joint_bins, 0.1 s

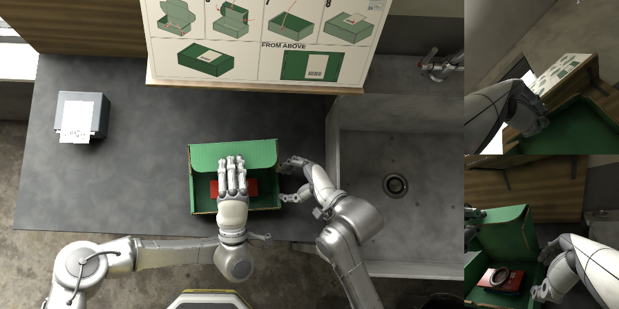R joints 18 34 -12 111 51 -69 50, 634 -217 84, -4 67 -74, 99 -5 -10, 51, tips 13 17 134, 25 84 135, 6 85 135, -11 85 131. L joints 63 12 -96 79 -48 -102 112, 664 -96 201, 98 8 -20, -20 -1 -98, 0, tips 17 -42 133, 26 -56 136, 5 -57 134, -12 -55 131. Torso joints 723. Base. Camera 500 -84 1079, 20 0 -98, 1 -100 1

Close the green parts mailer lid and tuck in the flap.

128 128 128 128 128 128 128 90 128 128 128 128 128 128 128 128 128 128 128 128 128 128 128 128 128 128 128 0 128 128 128 128 128 128 128 128 128 128 128 128 128 128 128 128
